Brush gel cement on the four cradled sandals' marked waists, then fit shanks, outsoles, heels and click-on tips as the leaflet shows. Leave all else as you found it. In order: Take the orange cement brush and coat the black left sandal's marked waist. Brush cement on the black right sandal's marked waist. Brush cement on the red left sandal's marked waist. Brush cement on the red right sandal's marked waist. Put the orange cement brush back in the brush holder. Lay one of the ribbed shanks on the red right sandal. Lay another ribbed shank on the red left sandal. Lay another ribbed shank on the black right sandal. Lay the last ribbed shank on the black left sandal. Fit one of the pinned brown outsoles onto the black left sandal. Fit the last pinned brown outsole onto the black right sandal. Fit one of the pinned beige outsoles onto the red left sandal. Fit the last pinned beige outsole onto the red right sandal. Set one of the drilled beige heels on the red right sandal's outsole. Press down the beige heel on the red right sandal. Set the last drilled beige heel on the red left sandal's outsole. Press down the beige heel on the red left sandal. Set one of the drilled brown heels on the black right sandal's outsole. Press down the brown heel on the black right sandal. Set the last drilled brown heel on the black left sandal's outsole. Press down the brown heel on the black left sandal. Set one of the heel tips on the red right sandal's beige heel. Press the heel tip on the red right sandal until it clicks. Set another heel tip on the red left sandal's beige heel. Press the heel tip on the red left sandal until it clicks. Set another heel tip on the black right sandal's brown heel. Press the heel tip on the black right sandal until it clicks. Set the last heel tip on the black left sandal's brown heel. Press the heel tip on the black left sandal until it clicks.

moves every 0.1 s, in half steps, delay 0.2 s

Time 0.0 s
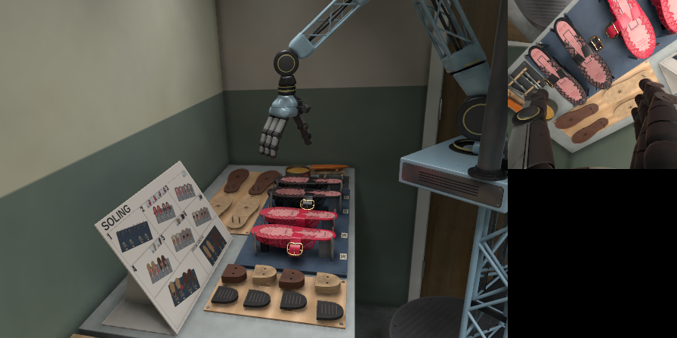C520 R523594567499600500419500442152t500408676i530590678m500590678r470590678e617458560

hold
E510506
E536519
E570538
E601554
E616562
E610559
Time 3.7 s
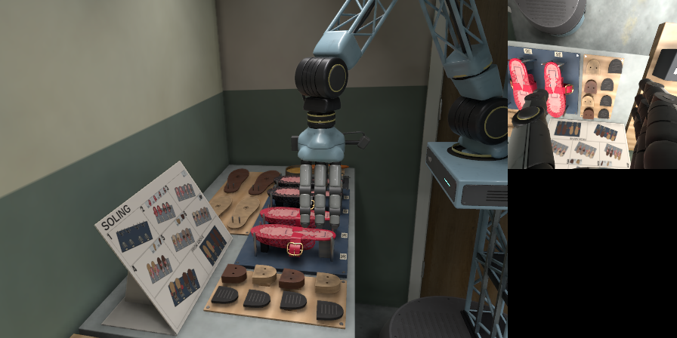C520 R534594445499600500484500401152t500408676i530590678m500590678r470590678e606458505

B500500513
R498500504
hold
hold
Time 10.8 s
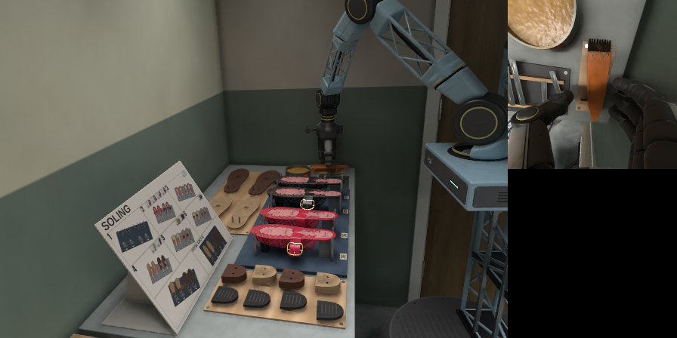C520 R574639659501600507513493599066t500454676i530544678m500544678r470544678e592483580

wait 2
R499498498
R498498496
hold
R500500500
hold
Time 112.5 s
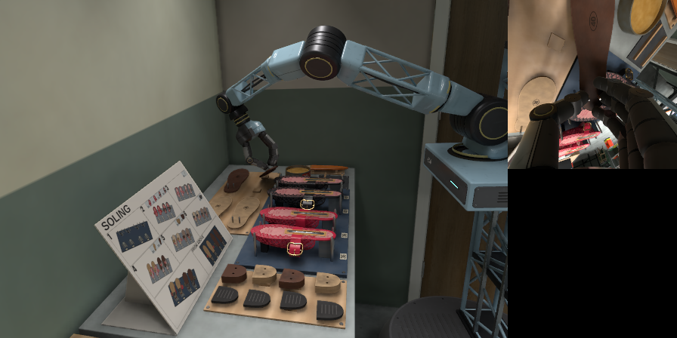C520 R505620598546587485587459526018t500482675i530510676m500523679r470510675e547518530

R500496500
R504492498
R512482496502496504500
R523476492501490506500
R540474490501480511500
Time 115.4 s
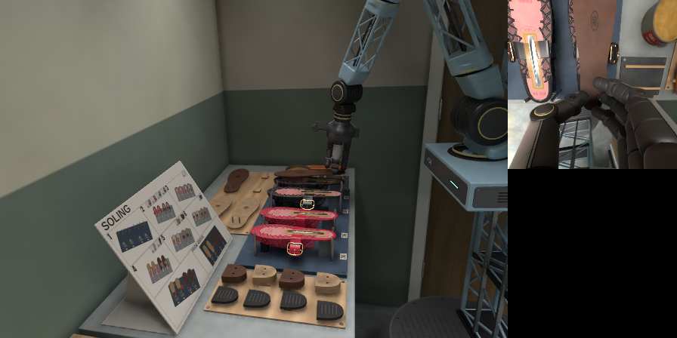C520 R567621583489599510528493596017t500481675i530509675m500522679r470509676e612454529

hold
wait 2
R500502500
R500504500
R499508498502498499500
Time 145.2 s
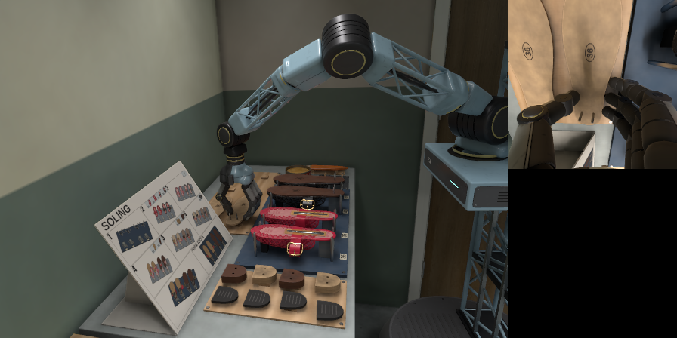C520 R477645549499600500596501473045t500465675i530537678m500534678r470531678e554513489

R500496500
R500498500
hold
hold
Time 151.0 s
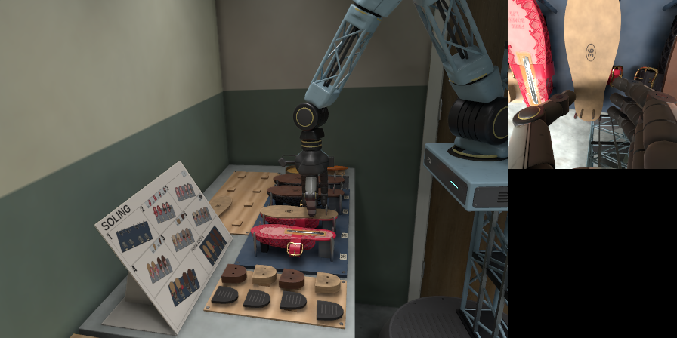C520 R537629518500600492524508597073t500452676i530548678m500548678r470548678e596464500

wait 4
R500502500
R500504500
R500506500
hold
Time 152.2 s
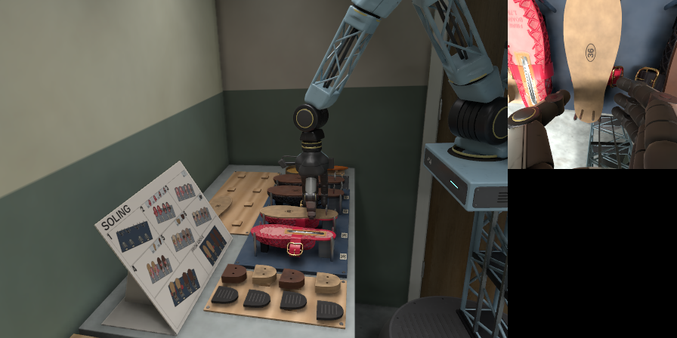C520 R537630518500600492523508597079t500448676i530550678m500550678r470550678e596465500

R498464501
R491456505502504499500
R480456509502512499500
R461464516501520497500
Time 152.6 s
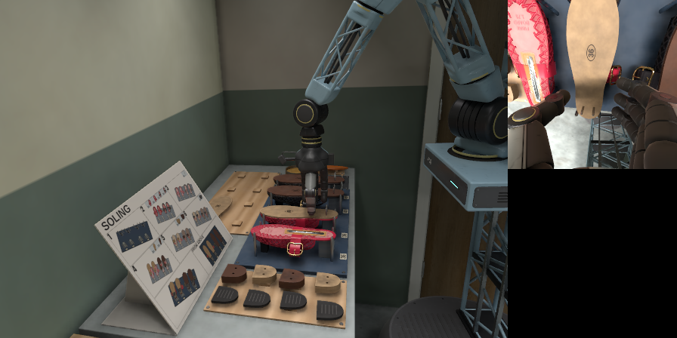C520 R537625518500600492524508597079t500448676i530550678m500550678r470550678e601462499

R445478525501528497500
R432490530502534499500
R427498530502538499500
R426504531502540499500
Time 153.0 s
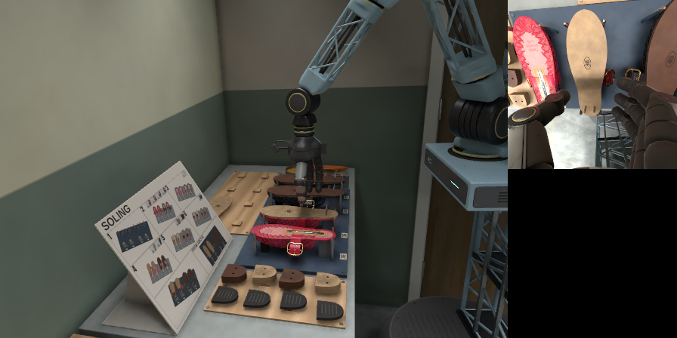C520 R528618522500600492539507592079t500448676i530550678m500550678r470550678e598464497

R424508532502540499500
R424510532502538499500
R427508532503538501500
R427510532503538501500
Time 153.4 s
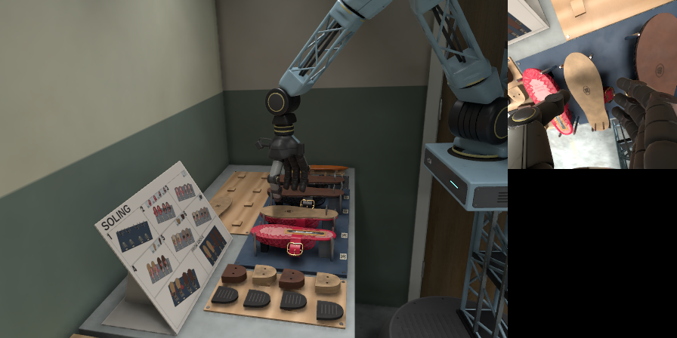C520 R513619528499600494562505578079t500448676i530550678m500550678r470550678e587472494

R426508531503540501500
R426508531502538499500
R426508531502538499500
R427510532503538501500e448558492
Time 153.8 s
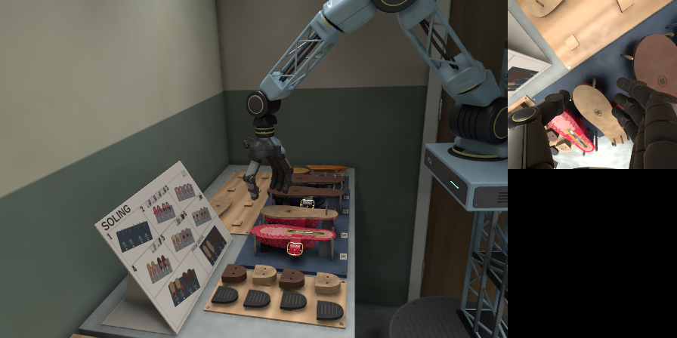C520 R498621535499600495581504559079t500448676i530550678m500550678r470550678e576482492

R427510532503540501500e449560493
R426510531503540501500e449560498
R426512531502538499500e448562505
R427520532500538500500e448566509
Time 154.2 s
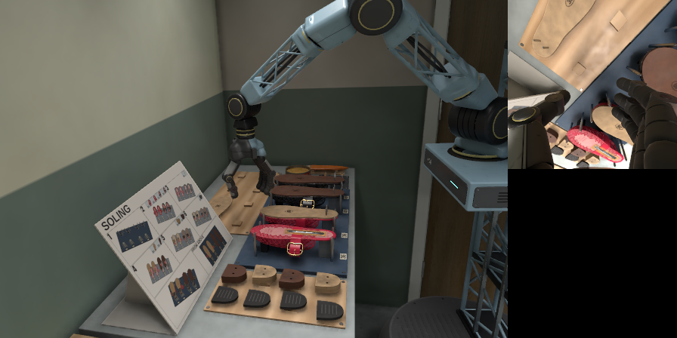C520 R483623541499600497594502534079t500448676i530550678m500550678r470550678e566494491

R425528533501538502500e448572514
R424534532503538501500e449576518
R426540531503538501500e449580523
R429546529503538501500
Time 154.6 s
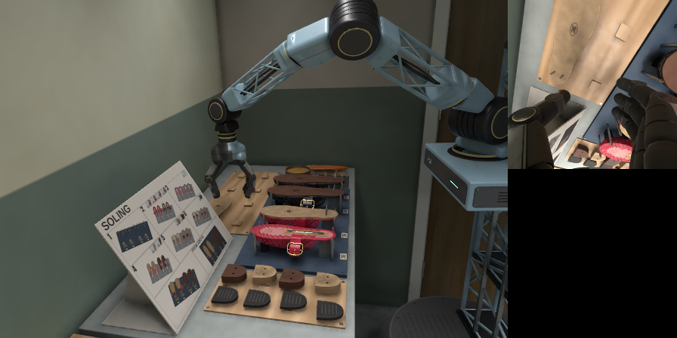C520 R468627547499600498600501508079t500448676i530550678m500550678r470550678e555509494

R435548530501534502500
R447544524501528502500
R462538518501520502500
R480524509501510502500
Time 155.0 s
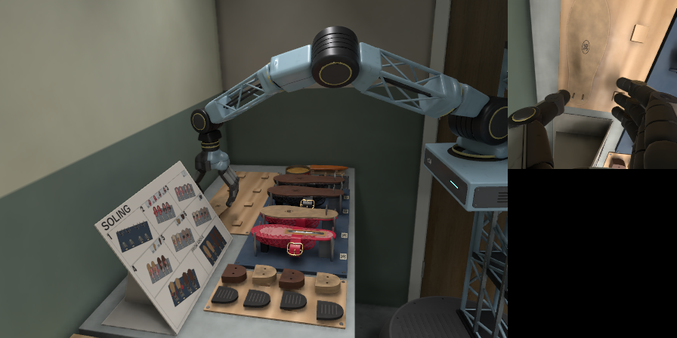C520 R454636553500600500599500483079t500448676i530550678m500550678r470550678e546525499

R490512503
hold
hold
R502498499500500500500
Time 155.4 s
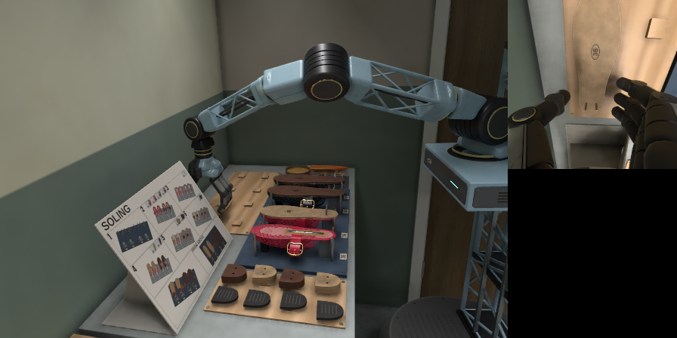C520 R450640555500600500597500476079t500448676i530550678m500550678r470550678e544529501

hold
hold
hold
R500502500t500503500i500497500m500496500r500497500
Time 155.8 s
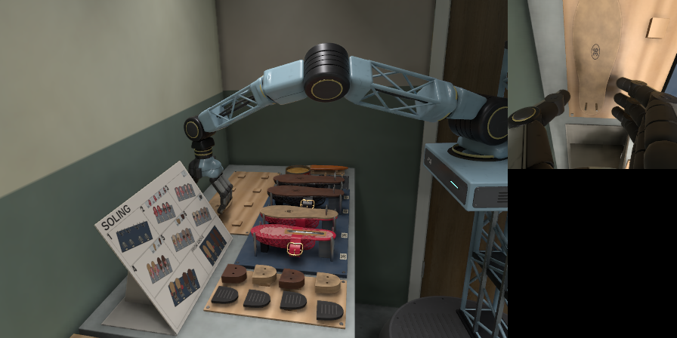C520 R451640555500600500597500476079t500448676i530550678m500550678r470550678e544529501

R501506502500502500500t500505500m500497500
R501514502500504500500t500501500i500499500m500499500r500499500
R504520503500504500500t500502500i500499500m500499500r500499500
R503524501t500510499i500495500m500494500r500495500
R503524501t500501500i500499500m500499500r500499500
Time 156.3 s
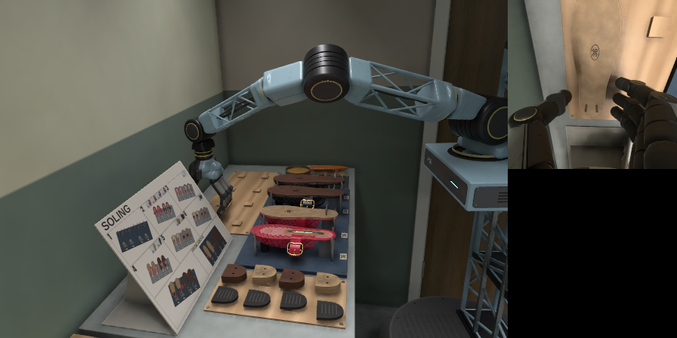C520 R451643555500600500597500474074t500450676i530548678m500548678r470548678e544530501

R500524500
R500522500i500501500
R500518500
R501512502
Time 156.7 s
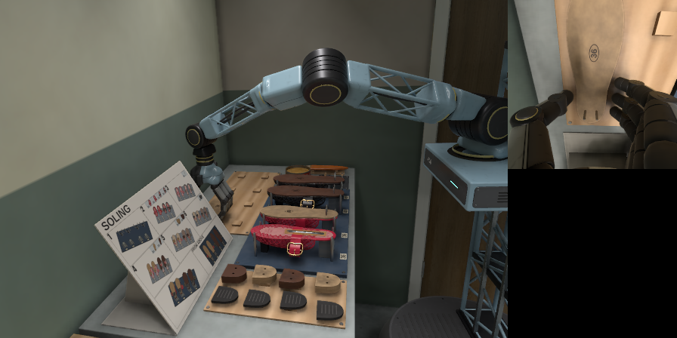C520 R451648555500600500597500474070t500453676i530546678m500546678r470546678e543533501

R501506502
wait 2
Rt500503500i500497500m500497500r500497500
R500500500t500507500i500493500m500493500r500493500
Rt500510500i500490500m500490500r500490500
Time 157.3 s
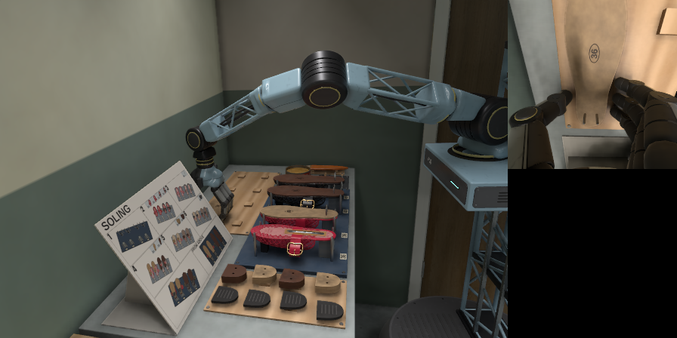C520 R451649555500600500597500474071t500452676i530546678m500546678r470546678e542534502

Rt500507500i500493500m500488500r500488500
Rt500499500i500501500m500501500r500488500
Rt500504499i500498499m500499499r500501500
Rt500514498i500494499m500495499r500499500
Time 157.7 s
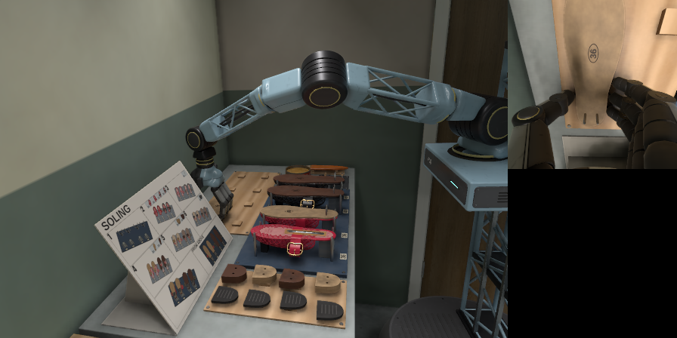C520 R451649555500600500597500474061t500455676i530543678m500540678r470537678e542533501

Rt500523495i500489498m500490498r500495498
Rt500524494i500489498m500489498r500491498
Ri500487498m500487498r500489498
Rt500521495i500487498m500487498r500489498
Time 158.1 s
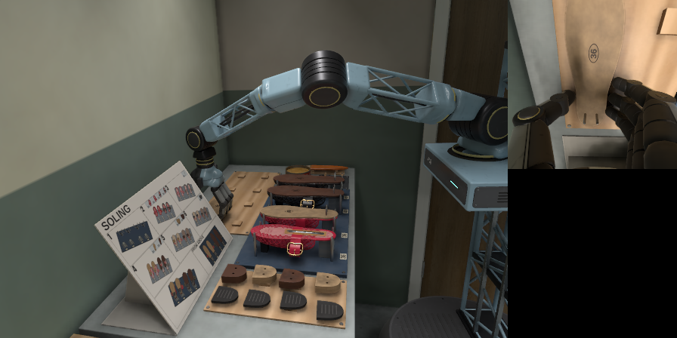C520 R451649555500600500597500474057t500459675i530542678m500539678r470537678e542533502

Rt500521495i500487498m500487498r500489498
Rt500521495
hold
Rt500520495i500488498m500488498r500490498
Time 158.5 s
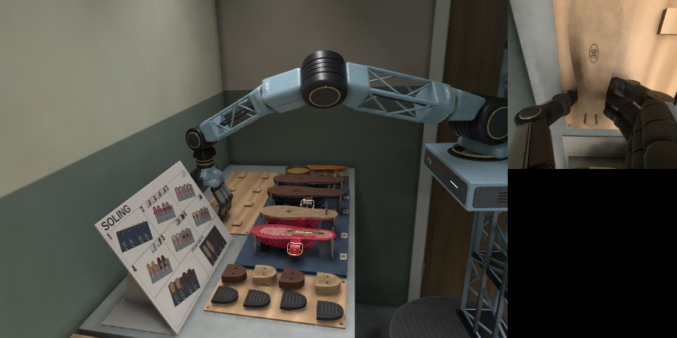C520 R451649555500600500597500474050t500462675i530538677m500536678r470533677e543533501

Rt500517495i500489498m500489498r500490498
R500504500
R500500500
R500494500
R500488500
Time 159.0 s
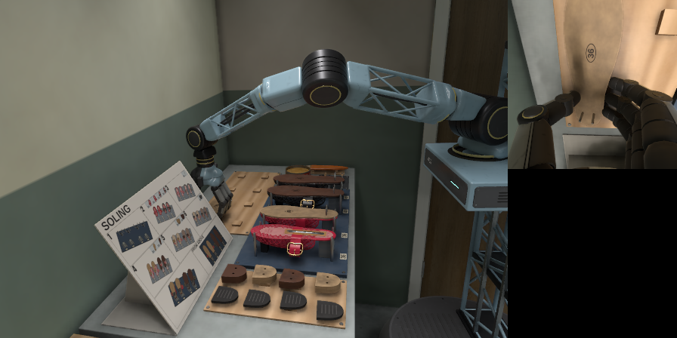C520 R451648555499600500597501474043t500466675i530536677m500533677r470531677e543533501

R500482500
R500482500
R500484500t500520494m500490498r500492498
R500488500
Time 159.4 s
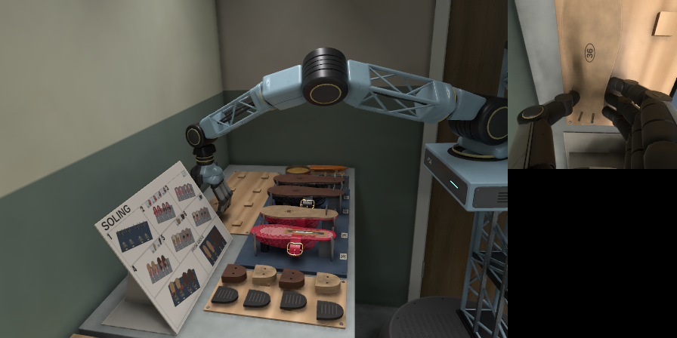C520 R451645555500600500597500474044t500465675i530536677m500533677r470530677e543531501

hold
hold
hold
R500496500
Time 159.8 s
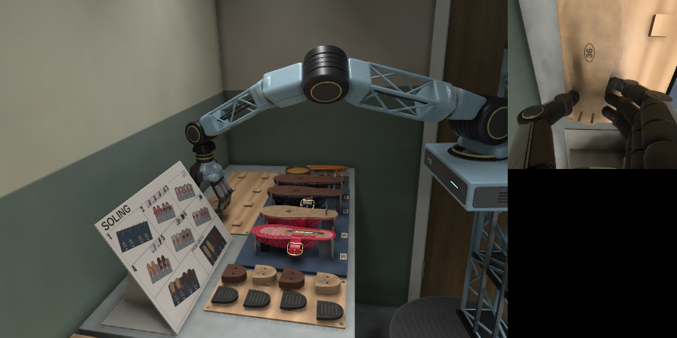C520 R451644555500600500597500474045t500465675i530536677m500533677r470530677e543530501

R504490498
R510476493500496500500
R520462482500488500500e517464477
R536454469500480500500e529446464
R551454459498472501500e539430459
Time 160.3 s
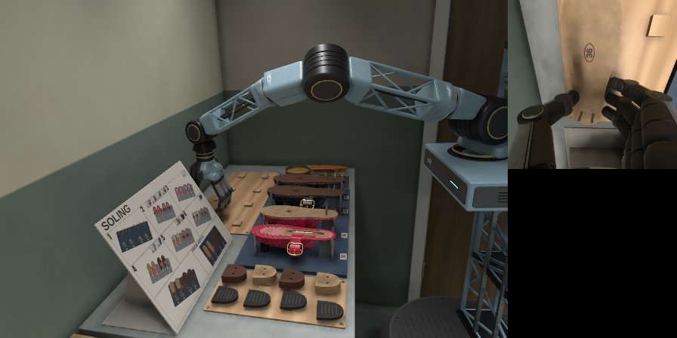C520 R452641554500600500597500476045t500465675i530536677m500533677r470530677e545526499

R562456451498466501500
R567460446498462501500
R567462444500460500500
R567464444500460500500
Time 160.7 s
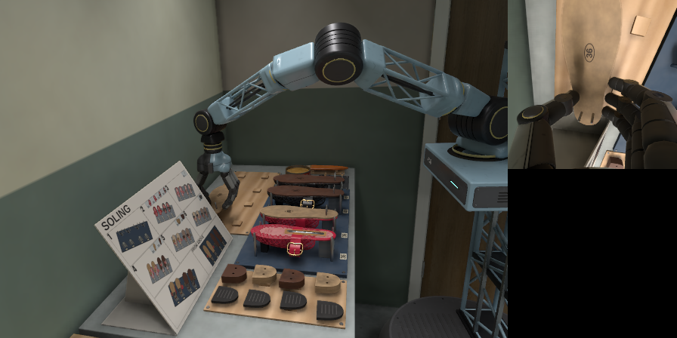C520 R463632546498600499600502496045t500465675i530536677m500533677r470530677e554511491

R568466445498462501500
R567472444497462499500
R567482444497462499500
R567490444499462498500
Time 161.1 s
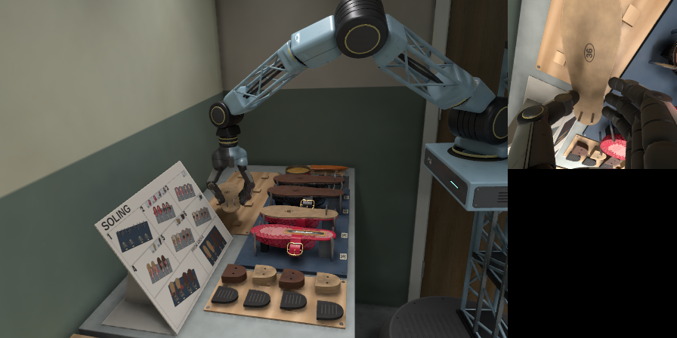C520 R476626534497600497597503523045t500465675i530536677m500533677r470530677e566496486

R567496444500462500500
R567496444498460501500
R568498445498462501500
R568498445497462499500
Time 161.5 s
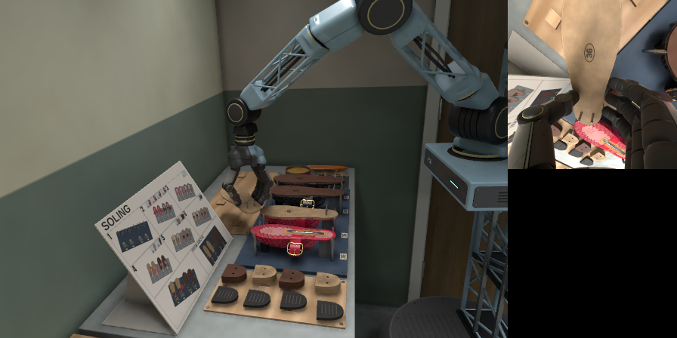C520 R489624523497600496587504549045t500465675i530536677m500533677r470530677e576485484

R567498444498462501500
R566498444498462501500e546464493
R567498444498462501500
R567500444497460499500
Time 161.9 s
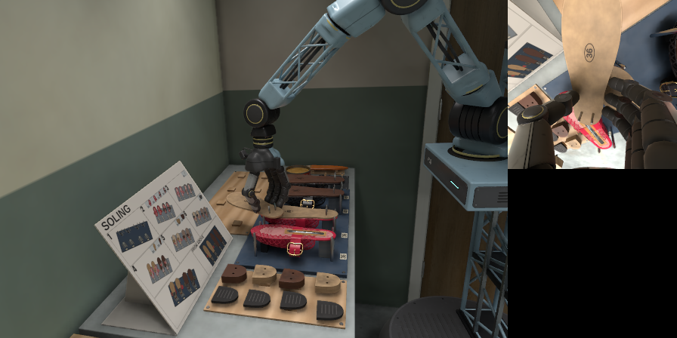C520 R503624512498600494571506570045t500465675i530536677m500533677r470530677e586477484

R567498444497460499500
R567498446498462501500
R566500445498464501500
R563500448498464501500
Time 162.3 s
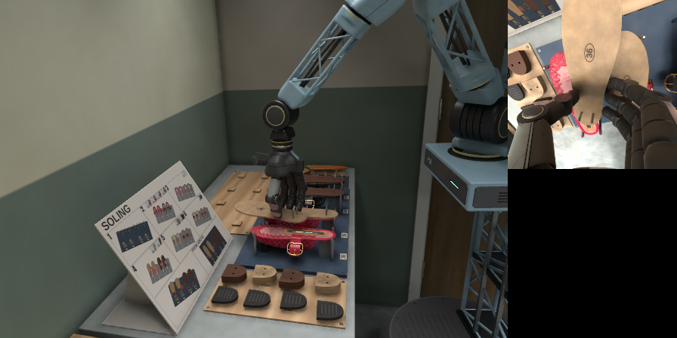C520 R517624500499600492549507587045t500464675i530536677m500533677r470530677e595470484

R551502459500470500500
R538502469500476500500
R522504482
R510502493
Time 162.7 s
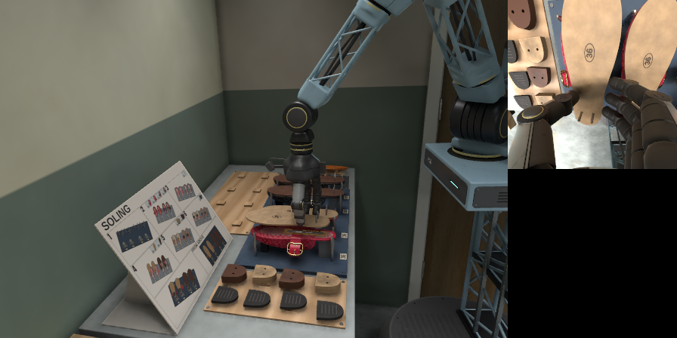C520 R528624491500600492528508596045t500464675i530536677m500533677r470530677e601466484

R504500498497500499500
hold
hold
hold
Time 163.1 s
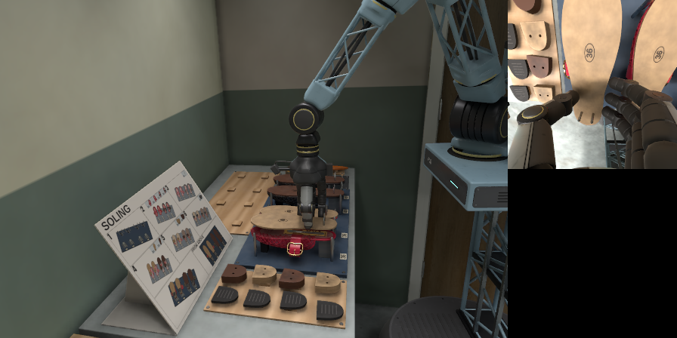C520 R530624489500600491524509597045t500464675i530536677m500533677r470530677e602465485

hold
R498502501
R498504501503500501500
R498510501
R498514501
